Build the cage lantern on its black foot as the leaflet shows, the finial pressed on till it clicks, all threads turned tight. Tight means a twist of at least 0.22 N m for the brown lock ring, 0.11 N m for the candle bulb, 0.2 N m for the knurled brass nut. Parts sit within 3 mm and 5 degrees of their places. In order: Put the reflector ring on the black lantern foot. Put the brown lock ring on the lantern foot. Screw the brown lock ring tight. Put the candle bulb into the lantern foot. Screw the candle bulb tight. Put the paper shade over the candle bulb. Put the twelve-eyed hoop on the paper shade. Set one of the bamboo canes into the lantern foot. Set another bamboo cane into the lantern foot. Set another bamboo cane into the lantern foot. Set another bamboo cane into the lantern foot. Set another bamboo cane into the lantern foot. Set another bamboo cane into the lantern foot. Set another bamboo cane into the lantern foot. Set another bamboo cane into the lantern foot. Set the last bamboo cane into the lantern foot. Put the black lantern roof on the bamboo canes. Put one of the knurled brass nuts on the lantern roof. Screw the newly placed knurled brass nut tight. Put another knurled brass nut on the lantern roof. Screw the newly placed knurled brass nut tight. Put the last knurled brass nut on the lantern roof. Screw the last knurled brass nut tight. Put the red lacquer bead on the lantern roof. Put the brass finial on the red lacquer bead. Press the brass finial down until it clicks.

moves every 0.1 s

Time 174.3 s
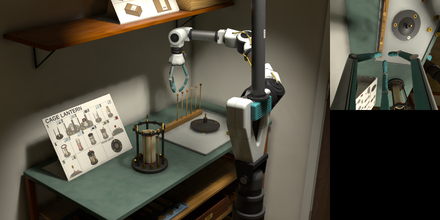C522 R516716847500600499542499409024t500482699i516509699m484509699e602644820

R508522534501520500500
R504525517
R501522507
R500514500
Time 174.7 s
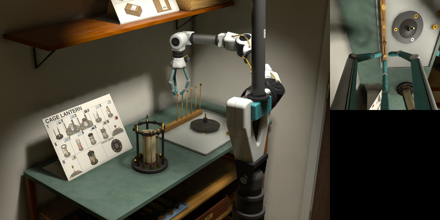C522 R518724854500600499530499405024t500482699i516509699m484509699e602648821

R500506498
hold
hold
R501499499t500502500i499499500m502499500
R501499500t500504500i497498500m504498500
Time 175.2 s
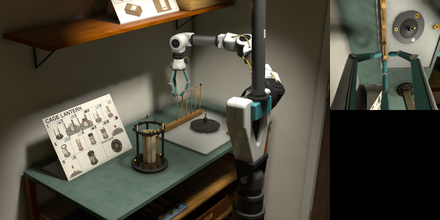C522 R518725854499600500530500405023t500482699i516509699m484509699e602649821

hold
Rt500504500i497498500m504498500
Rt500504500i497498500m504498500
Rt500504500i497498500m504498500
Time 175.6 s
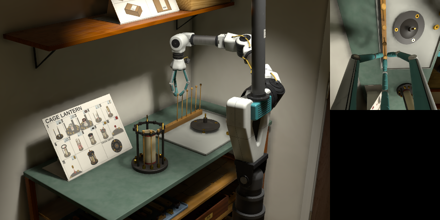C522 R518725854499600500530500405014t500487699i512507699m489506699e602649821

Rt500504500i497498500m504498500
Rt500499500i501500500m500501500
Rt500504499i494497498m506497498
Rt500509497i487493495m512493495
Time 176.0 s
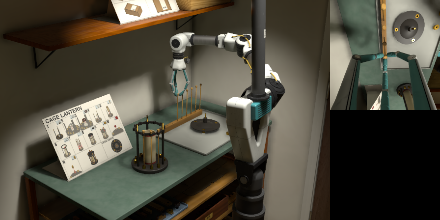C522 R518725854499600500530500405009t500489699i511506699m491506699e602649821

Rt500513495i483490493m517490493
R500497498
R500488498
R500477498m516491493
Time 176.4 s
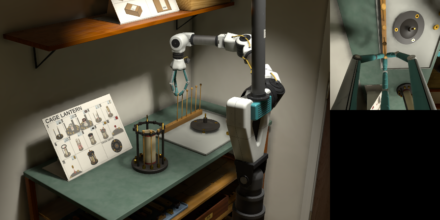C522 R518725854500600500530500405006t500491698i510505699m492505699e602649821

R501467494
R503464488
R509471474
R514479460
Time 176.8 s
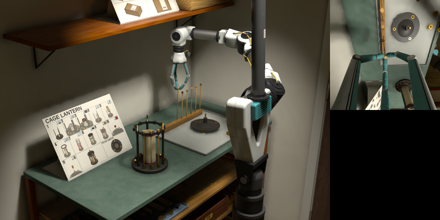C522 R518715852499600500530500405006t500491698i510505699m492505699e604645820

R518485445501501501500e532490499
R520485435e535490498
R518484429e531490497
R516482427500500501500e524490496
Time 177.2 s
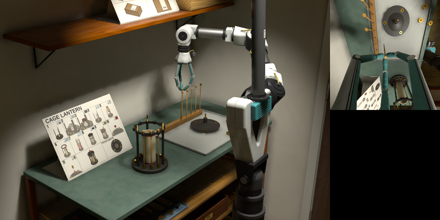C522 R524710835498600501529502404006t500491698i510505699m492505699e614641819

R509480427499500501500e514488495
R503477428499500502500t500510496i483491492e506485493
R496473429
R490471430500500501500
